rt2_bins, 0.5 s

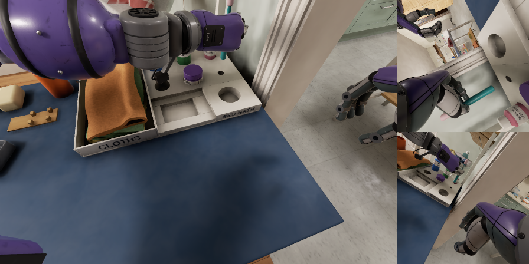R 405 -228 122, 0 0 -100, 94 35 0, 34, tips 15 22 124, 21 71 126, 4 71 125, -12 72 122. L 626 2 158, 98 -10 -19, 11 99 3, 7, tips 15 -34 124, 23 -57 125, 6 -54 125, -10 -43 56. Base. Head 8 56. Camera 197 10 356, 55 8 -83, 14 -99 0

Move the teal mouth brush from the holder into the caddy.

0 128 128 128 128 128 128 165 128 128 128 128 128 128 128 128 128 128 128 128 128 128 102 128 128 128 255 128 128 128 128 128 128 128 128 128 128 128 128 128 128 128 128 128
